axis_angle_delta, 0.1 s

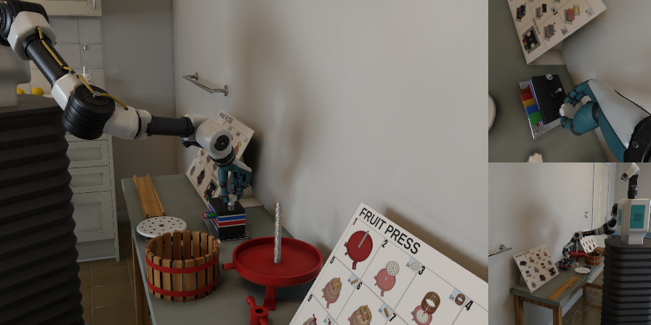R 399 -534 122, -1 0 -100, 98 20 -1, 26, tips 15 26 124, 24 68 125, 6 67 125, -10 40 61, -21 40 54. Base. Camera -539 -1436 596, 71 65 -27, 68 -74 1

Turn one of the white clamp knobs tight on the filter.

position: 0.1 0.0 0.0; rotation: 0.02 -0.02 -1.00 17.0; gripper: 1.1; thumb: 0.2 1.7 -0.5; index: -0.2 -1.0 -0.3; middle: 0.0 -1.0 -0.3; ring: 0.0 0.0 -0.2; little: 0.0 0.0 -0.1
base: 0.0 0.0 0.0
